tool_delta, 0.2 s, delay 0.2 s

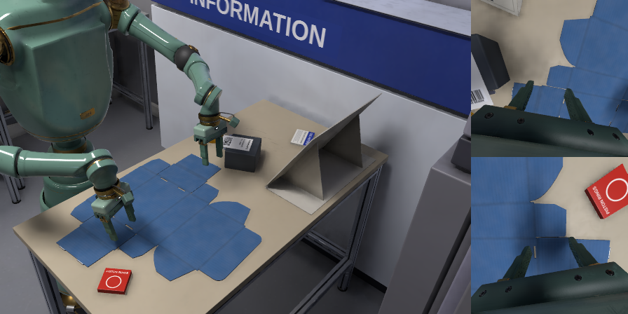R -288 910 916, 19 98 -6, -43 3 -90, 73. L -45 846 1175, 7 98 -17, -60 -9 -79, 61. Base. Camera 961, 2 58 81, 100 -3 0

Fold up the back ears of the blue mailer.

R546525515502499523487 L506522573500501502500 B500500500
